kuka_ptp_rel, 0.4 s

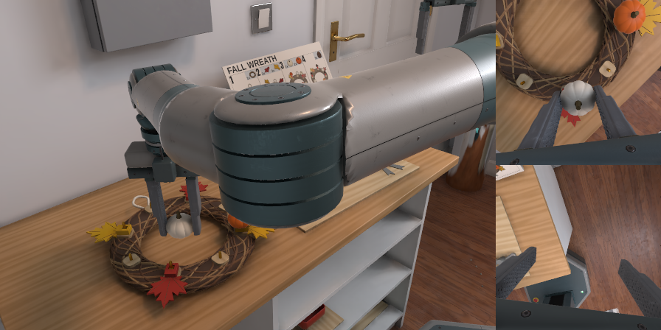R joints 98 55 -81 118 -78 101 -96, 512 -288 281, -1 0 -100, -34 -94 0, 128. L joints 81 95 -87 106 89 -84 -25, 405 634 129, 0 -1 -100, -59 -81 1, 49. Torso joints 689. Base. Camera -156 850 576, 73 -48 -49, -57 -82 -5

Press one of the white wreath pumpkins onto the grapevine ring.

R: PTP_REL {A1 0.18, A2 0.05, A3 -0.20, A4 0.02, A5 0.07, A6 -0.10, A7 -0.04}
L: PTP_REL {A1 3.55, A2 -0.35, A3 -6.91, A4 -2.95, A5 -0.57, A6 3.31, A7 -2.53}
L: GRIP(33.6)
